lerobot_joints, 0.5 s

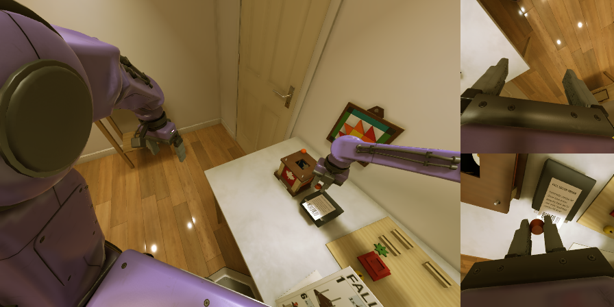R joints 130 27 30 96 -33 -65 -108, 531 -215 181, 0 0 -100, -31 -95 1, 25. L joints 170 -19 -24 121 44 -70 -16, 401 330 329, 0 0 -100, 0 100 0, 94. Torso joints 799. Base. Camera 126 24 714, 64 20 -74, 30 -95 0
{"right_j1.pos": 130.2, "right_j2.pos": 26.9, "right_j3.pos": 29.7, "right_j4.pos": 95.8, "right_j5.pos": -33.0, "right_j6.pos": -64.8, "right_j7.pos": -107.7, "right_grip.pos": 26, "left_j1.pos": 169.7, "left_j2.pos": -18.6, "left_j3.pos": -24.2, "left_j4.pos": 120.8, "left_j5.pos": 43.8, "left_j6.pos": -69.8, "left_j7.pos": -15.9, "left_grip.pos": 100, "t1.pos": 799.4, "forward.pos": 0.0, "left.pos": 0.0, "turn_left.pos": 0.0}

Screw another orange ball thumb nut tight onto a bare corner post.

{"right_j1.pos": 120.6, "right_j2.pos": 20.5, "right_j3.pos": 40.5, "right_j4.pos": 77.5, "right_j5.pos": -28.4, "right_j6.pos": -76.2, "right_j7.pos": -127.8, "right_grip.pos": 15, "left_j1.pos": 169.8, "left_j2.pos": -18.6, "left_j3.pos": -24.2, "left_j4.pos": 120.8, "left_j5.pos": 43.8, "left_j6.pos": -69.9, "left_j7.pos": -15.9, "left_grip.pos": 100, "t1.pos": 799.4, "forward.pos": -0.2, "left.pos": 0.0, "turn_left.pos": 0.0}
